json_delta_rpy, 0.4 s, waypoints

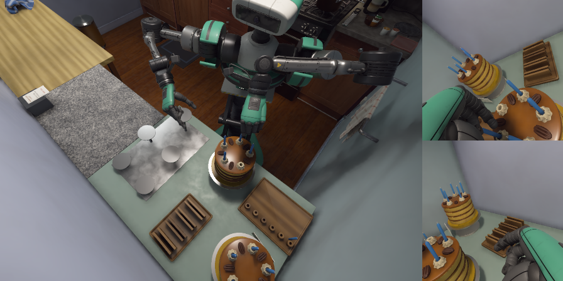R 406 -194 277, 8 75 -65, 100 -8 3, 60, tips 15 -5 124, 15 98 125, 6 44 74, -10 40 66, -22 39 60. L 427 30 308, 5 6 -100, -100 -2 -5, 8, tips 15 -30 124, 15 -64 125, 7 -42 72, -10 -40 66, -21 -39 59. Base. Camera 824 11 887, -48 -13 -87, -28 96 1

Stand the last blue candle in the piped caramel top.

{"right": {"position": {"x": 0.3, "y": 0.7, "z": 0.2}, "thumb": {"thumb_x": 0.3, "thumb_y": 0.1, "thumb_z": -0.2}, "middle": {"middle_x": 0.0, "middle_y": 0.0, "middle_z": -0.6}, "ring": {"ring_x": 0.0, "ring_y": 0.1, "ring_z": -0.5}, "little": {"little_x": 0.1, "little_y": 0.0, "little_z": 0.1}}, "left": {"position": {"x": 41.3, "y": 61.5, "z": -0.5}, "rotation": {"roll": 3.5, "pitch": -0.2, "yaw": -6.9}, "thumb": {"thumb_x": 0.1, "thumb_y": -0.1, "thumb_z": -0.2}, "index": {"index_x": 0.4, "index_y": 0.6, "index_z": 0.0}, "middle": {"middle_x": -0.5, "middle_y": -0.9, "middle_z": 1.7}, "ring": {"ring_x": 0.0, "ring_y": 0.0, "ring_z": 0.2}, "little": {"little_x": -0.3, "little_y": -0.4, "little_z": 1.4}}}
